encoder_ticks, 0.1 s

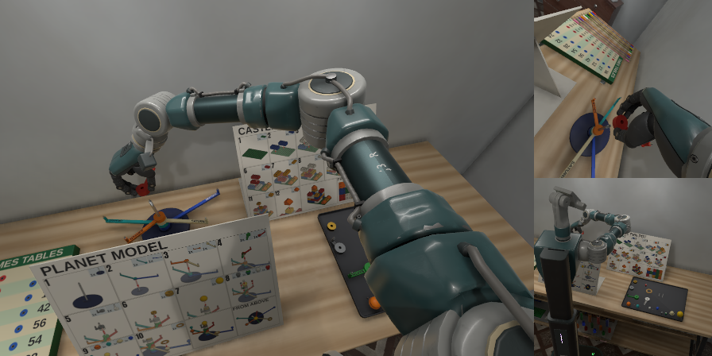R joints 87 19 -100 75 106 -45 -26, 597 90 206, -1 -1 -100, 27 96 -1, 23, tips 14 27 124, 23 64 125, 6 66 125, -10 43 56, -22 42 51. Torso joints 744. Base. Head -24 50. Camera 125 -33 701, 59 -26 -77, -41 -91 0
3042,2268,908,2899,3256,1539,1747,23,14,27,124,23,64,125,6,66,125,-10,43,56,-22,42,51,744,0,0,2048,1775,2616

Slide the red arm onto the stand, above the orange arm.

3030,2269,886,2906,3240,1576,1742,7,14,41,121,22,60,124,6,57,121,-10,44,55,-21,41,52,746,0,0,2048,1775,2616
